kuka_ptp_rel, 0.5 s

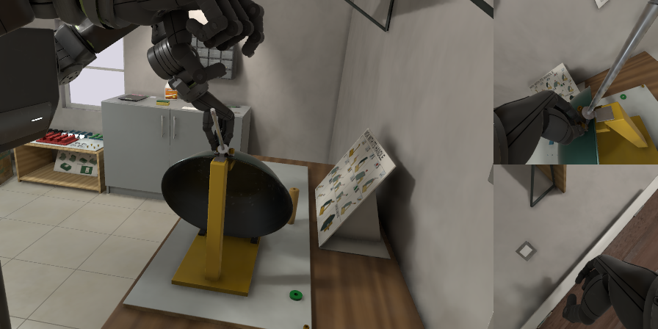R joints 84 63 -56 113 42 -65 50, 601 -281 509, 64 0 -77, 77 0 64, 11, tips 14 23 91, 14 56 92, 5 36 62, -8 34 55, -17 33 50. L joints 133 21 -130 115 82 -69 115, 504 99 313, 0 0 -100, -89 -46 0, 0, tips 11 -34 104, 17 -50 106, 3 -39 102, -11 -42 103, -23 -43 92. Torso joints 785. Base. Camera 661 -631 538, -12 94 -33, 99 15 8

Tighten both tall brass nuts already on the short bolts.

R: GRIP(10.8)
